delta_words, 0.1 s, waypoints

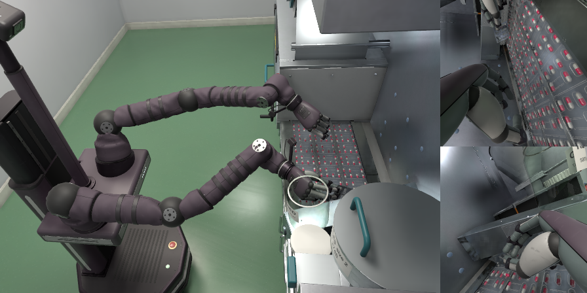R 293 810 605, 94 30 -17, -9 -28 -96, 1, tips 15 34 139, 24 49 140, 6 50 140, -9 36 57, -22 35 52. L 318 811 880, 72 67 16, -22 1 98, 15, tips 15 -20 121, 16 -65 123, 7 -35 80, -9 -32 71, -22 -32 63. Camera 1822, -6 70 71, 100 9 0

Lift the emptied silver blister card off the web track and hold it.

R left 8 down 4 away 3 tipaway 1 ccw 6 tipright 4 open 1t501512496i498493497m499494497r500500500l500500500 L near 1 tipaway 0t500501501i500500500m500500500r500500499l500500499
